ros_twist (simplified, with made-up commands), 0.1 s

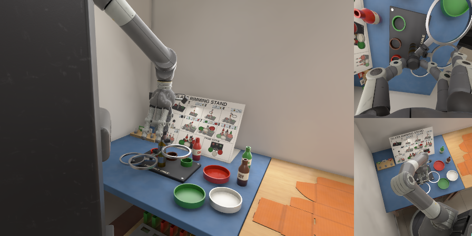R 370 -312 184, 1 0 -100, -79 62 0, 31, tips 0 -28 176, 30 101 174, 0 26 178, -30 103 174. Base. Camera -484 -129 499, 92 -26 -29, -26 -96 5

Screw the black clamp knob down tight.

twist: {linear: {x: 0.000, y: 0.000, z: 0.000}, angular: {x: 0.00, y: 0.00, z: 0.00}}
gripper: {position: 0.033}
thumb: {thumb_x: 0.000, thumb_y: -0.011, thumb_z: 0.000}
index: {index_x: 0.000, index_y: 0.000, index_z: 0.000}
middle: {middle_x: 0.000, middle_y: 0.000, middle_z: 0.000}
ring: {ring_x: 0.000, ring_y: 0.000, ring_z: 0.000}
cmd_vel: {linear: {x: 0.000, y: 0.000}, angular: {z: 0.00}}
